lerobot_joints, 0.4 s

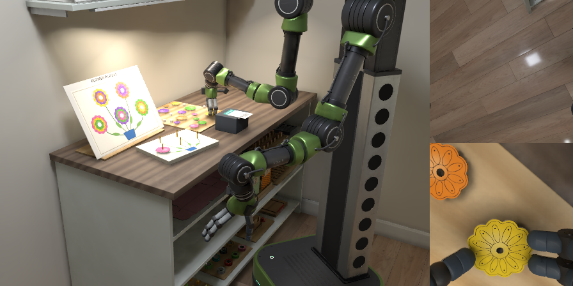R joints 52 -3 108 -29 -77 -134, 291 -573 823, 0 0 -100, 16 99 0, 42, tips 0 -30 130, 12 29 131, -12 29 131. L joints 16 18 73 2 -114 -15, 566 326 765, 32 -11 -94, -95 -7 -31, 126, tips 0 75 145, 12 -74 147, -12 -74 147. Torso joints 628. Base. Camera 1011 1373 1538, -33 -86 -39, -94 35 1
{"right_j1.pos": 52.0, "right_j2.pos": -3.1, "right_j3.pos": 108.4, "right_j4.pos": -28.8, "right_j5.pos": -77.2, "right_j6.pos": -133.7, "right_grip.pos": 33, "right_thumb_x.pos": 0.0, "right_thumb_y.pos": -29.9, "right_thumb_z.pos": 129.6, "right_index_x.pos": 11.5, "right_index_y.pos": 28.8, "right_index_z.pos": 130.5, "right_middle_x.pos": -11.5, "right_middle_y.pos": 28.9, "right_middle_z.pos": 130.7, "left_j1.pos": 15.8, "left_j2.pos": 18.5, "left_j3.pos": 73.1, "left_j4.pos": 1.8, "left_j5.pos": -114.1, "left_j6.pos": -14.8, "left_grip.pos": 100, "left_thumb_x.pos": 0.0, "left_thumb_y.pos": 75.2, "left_thumb_z.pos": 145.4, "left_index_x.pos": 11.5, "left_index_y.pos": -74.1, "left_index_z.pos": 146.5, "left_middle_x.pos": -11.5, "left_middle_y.pos": -74.1, "left_middle_z.pos": 146.5, "t1.pos": 628.0, "forward.pos": 0.0, "left.pos": 0.0, "turn_left.pos": 0.0}

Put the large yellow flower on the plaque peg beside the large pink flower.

{"right_j1.pos": 37.8, "right_j2.pos": -0.4, "right_j3.pos": 114.5, "right_j4.pos": -34.3, "right_j5.pos": -91.4, "right_j6.pos": -126.6, "right_grip.pos": 21, "right_thumb_x.pos": 0.0, "right_thumb_y.pos": -26.8, "right_thumb_z.pos": 128.7, "right_index_x.pos": 11.5, "right_index_y.pos": 27.0, "right_index_z.pos": 130.2, "right_middle_x.pos": -11.5, "right_middle_y.pos": 25.4, "right_middle_z.pos": 129.7, "left_j1.pos": 15.8, "left_j2.pos": 18.5, "left_j3.pos": 73.1, "left_j4.pos": 1.8, "left_j5.pos": -114.1, "left_j6.pos": -14.8, "left_grip.pos": 100, "left_thumb_x.pos": 0.0, "left_thumb_y.pos": 75.2, "left_thumb_z.pos": 145.4, "left_index_x.pos": 11.5, "left_index_y.pos": -74.1, "left_index_z.pos": 146.5, "left_middle_x.pos": -11.5, "left_middle_y.pos": -74.1, "left_middle_z.pos": 146.5, "t1.pos": 628.1, "forward.pos": -0.1, "left.pos": 0.0, "turn_left.pos": 0.0}
